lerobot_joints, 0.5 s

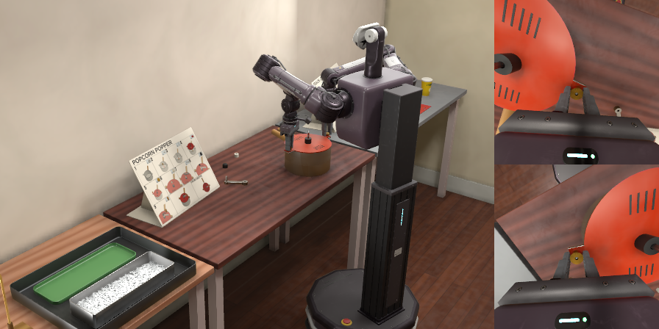R joints 102 37 -112 109 -73 4 166, 437 -143 926, -1 0 -100, 8 100 0, 24. L joints 118 24 -132 114 -54 12 -161, 423 112 926, 0 0 -100, -42 91 0, 23. Torso joints 749. Base. Camera -1632 1949 2146, 71 -55 -43, -61 -79 0
{"right_j1.pos": 101.8, "right_j2.pos": 37.0, "right_j3.pos": -112.1, "right_j4.pos": 109.3, "right_j5.pos": -73.0, "right_j6.pos": 4.3, "right_j7.pos": 165.8, "right_grip.pos": 22, "left_j1.pos": 118.2, "left_j2.pos": 23.9, "left_j3.pos": -131.8, "left_j4.pos": 113.6, "left_j5.pos": -53.5, "left_j6.pos": 12.4, "left_j7.pos": -161.1, "left_grip.pos": 21, "t1.pos": 748.6, "forward.pos": 0.0, "left.pos": 0.0, "turn_left.pos": 0.0}

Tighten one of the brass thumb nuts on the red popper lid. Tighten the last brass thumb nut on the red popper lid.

{"right_j1.pos": 101.7, "right_j2.pos": 36.9, "right_j3.pos": -112.0, "right_j4.pos": 109.1, "right_j5.pos": -73.0, "right_j6.pos": 4.3, "right_j7.pos": 165.9, "right_grip.pos": 33, "left_j1.pos": 118.2, "left_j2.pos": 23.7, "left_j3.pos": -131.8, "left_j4.pos": 113.4, "left_j5.pos": -53.5, "left_j6.pos": 12.5, "left_j7.pos": -161.4, "left_grip.pos": 31, "t1.pos": 748.5, "forward.pos": 0.1, "left.pos": -0.1, "turn_left.pos": 0.0}
